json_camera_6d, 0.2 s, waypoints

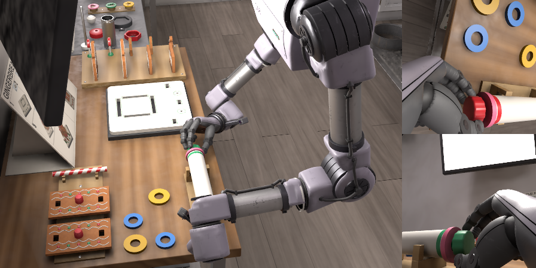R -18 42 1601, -26 82 -52, -63 -55 -55, 33, tips 15 23 124, 23 71 125, 5 70 125, -11 40 66, -27 38 59. L 22 219 1372, 32 -37 87, 45 -75 -49, 34, tips 15 -23 124, 23 -72 126, 5 -71 125, -11 -40 66, -27 -37 59. Base. Camera 1926, 0 -79 -61
{"right": {"position": [-0.018, 0.042, 1.601], "rotation": [0.729, -0.188, -0.658, -0.634, -0.546, -0.547], "gripper": 0.033, "thumb": [0.015, 0.023, 0.124], "index": [0.023, 0.071, 0.125], "middle": [0.005, 0.070, 0.125], "ring": [-0.011, 0.040, 0.066], "little": [-0.027, 0.038, 0.059]}, "left": {"position": [0.022, 0.219, 1.372], "rotation": [-0.835, -0.545, 0.075, 0.446, -0.750, -0.489], "gripper": 0.034, "thumb": [0.015, -0.023, 0.124], "index": [0.023, -0.072, 0.126], "middle": [0.005, -0.071, 0.125], "ring": [-0.011, -0.040, 0.066], "little": [-0.027, -0.037, 0.059]}, "base": [0.000, 0.000, 0.000]}

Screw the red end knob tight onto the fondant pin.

{"right": {"position": [-0.018, 0.042, 1.601], "rotation": [0.727, -0.190, -0.660, -0.638, -0.544, -0.546], "gripper": 0.017, "thumb": [0.016, 0.036, 0.121], "index": [0.022, 0.064, 0.124], "middle": [0.005, 0.064, 0.123], "ring": [-0.011, 0.040, 0.063], "little": [-0.027, 0.038, 0.057]}, "left": {"position": [0.022, 0.219, 1.372], "rotation": [-0.833, -0.548, 0.072, 0.450, -0.748, -0.488], "gripper": 0.017, "thumb": [0.016, -0.032, 0.122], "index": [0.023, -0.066, 0.125], "middle": [0.005, -0.069, 0.124], "ring": [-0.011, -0.040, 0.064], "little": [-0.027, -0.037, 0.057]}, "base": [0.000, 0.000, 0.000]}
